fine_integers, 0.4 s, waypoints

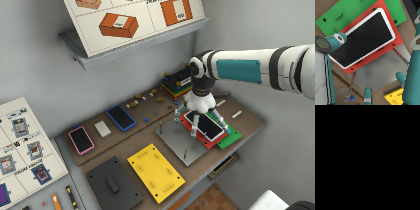R 474 -93 99, -1 -6 -100, 2 100 -6, 129, tips 0 -72 147, 112 -37 129, 43 59 147, -43 59 147, -113 -37 129. Base. Camera 186 309 648, 57 -42 -70, -60 -80 -1
47353,-9256,9876,-299,-31302,902,12935,0,-7247,14682,11241,-3655,12933,4289,5888,14686,-4288,5872,14692,-11299,-3660,12900,0,0,0

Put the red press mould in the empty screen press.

47345,-12248,6339,-577,-31266,1430,12971,0,-7295,14672,11250,-3653,12899,4321,5912,14681,-4320,5897,14687,-11235,-3710,12858,6,25,-3
